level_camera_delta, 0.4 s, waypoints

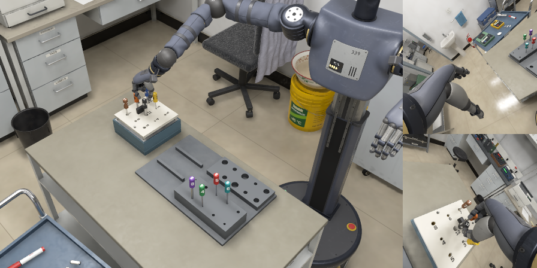R -232 1093 1371, 1 100 1, -97 0 26, 14, tips 15 26 124, 15 68 126, 7 43 72, -10 41 64, -22 40 56. L 492 803 825, 0 100 0, 75 0 67, 96, tips 15 12 123, 21 -106 124, 4 -106 125, -13 -107 122, -28 -104 102. Base. Camera 2143, 0 69 73, 100 0 0

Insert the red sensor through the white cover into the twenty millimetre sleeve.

R540470450500484500499t500500500i500499500m500500502r500499502l500500503 L501500500 B500500500
